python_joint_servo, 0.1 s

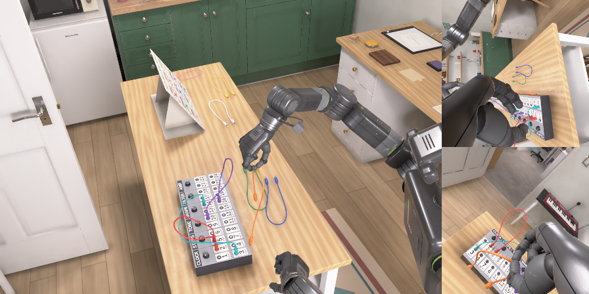R joints 132 29 -87 73 104 -79 15, 577 -94 348, -1 1 -100, 83 56 0, 0, tips 18 40 107, 19 52 109, 6 45 63, -10 43 56, -22 42 51. L joints 111 62 -72 91 133 -79 -97, 512 232 269, 56 -33 -76, 51 86 0, 24, tips 15 -27 124, 24 -66 125, 6 -66 125, -10 -41 66, -22 -39 60. Torso joints 176. Base. Camera 535 861 1213, 11 -77 -63, -99 -9 -6
right.servo_j([2.307, 0.502, -1.516, 1.276, 1.810, -1.385, 0.268])
right.gripper.move(0.000)
right.move_thumb(0.018, 0.040, 0.107)
right.move_index(0.019, 0.052, 0.109)
right.move_middle(0.006, 0.045, 0.063)
right.move_ring(-0.010, 0.043, 0.056)
right.move_little(-0.022, 0.042, 0.051)
left.servo_j([1.934, 1.082, -1.256, 1.594, 2.329, -1.379, -1.694])
left.gripper.move(0.024)
left.move_thumb(0.015, -0.027, 0.124)
left.move_index(0.024, -0.066, 0.125)
left.move_middle(0.006, -0.066, 0.125)
left.move_ring(-0.010, -0.041, 0.066)
left.move_little(-0.022, -0.039, 0.060)
torso.move(0.176)
base.move(0.000, 0.000, 0.000)

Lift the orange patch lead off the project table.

right.move_thumb(0.021, 0.062, 0.091)
right.move_index(0.024, 0.033, 0.092)
right.move_middle(0.006, 0.044, 0.063)
right.move_ring(-0.011, 0.043, 0.056)
left.move_thumb(0.015, -0.028, 0.124)
left.move_index(0.023, -0.067, 0.126)
left.move_middle(0.006, -0.067, 0.126)
left.move_little(-0.021, -0.039, 0.060)
